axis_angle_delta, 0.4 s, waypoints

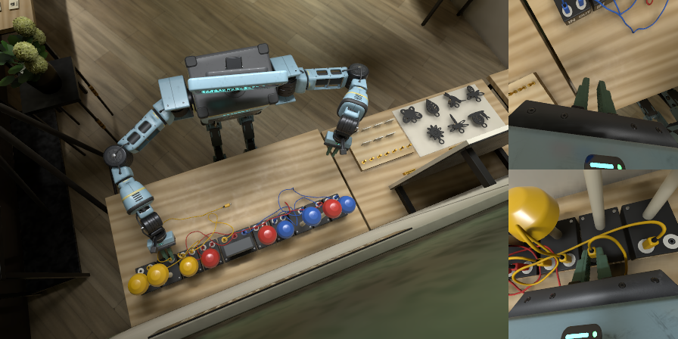R 663 -442 861, 68 8 -73, 12 -99 0, 13. L 400 397 1004, 17 -9 -98, -52 -86 -1, 16. Base. Camera 813 -148 2208, -33 13 -94, 26 97 5

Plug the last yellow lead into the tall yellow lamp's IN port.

right position: -0.2 0.0 -1.7; rotation: 0.03 1.00 -0.03 1.4; gripper: 0.0
left position: 0.1 0.0 0.0; rotation: 0.45 0.89 -0.07 0.1
